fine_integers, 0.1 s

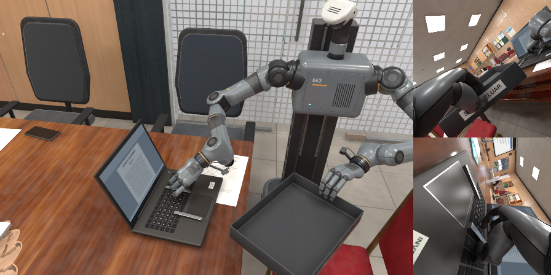R 553 -566 26, -4 -61 -79, 93 -31 19, 17, tips 17 23 107, 26 69 108, 6 44 75, -13 40 67. L 565 -44 107, 45 -43 -78, -56 54 -63, 1, tips 18 -43 122, 25 -62 124, 6 -58 124, -14 -58 119. Camera 1390 -298 874, -81 -15 -57, -17 98 0
55300,-56584,2629,21259,14369,-5352,1723,1749,2286,10743,2604,6946,10839,560,4372,7546,-1307,3988,6683,56520,-4364,10687,-10765,25229,-8878,68,1762,-4302,12230,2493,-6244,12363,560,-5797,12402,-1358,-5793,11948

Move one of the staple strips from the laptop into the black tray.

55218,-56608,2208,21255,14373,-5343,1718,1754,2264,10744,2586,6962,10845,560,4374,7558,-1315,3979,6682,56531,-4348,10874,-10691,25082,-9070,0,2302,-7321,10617,2395,-4463,11670,560,-4581,11733,-1366,-5099,11623
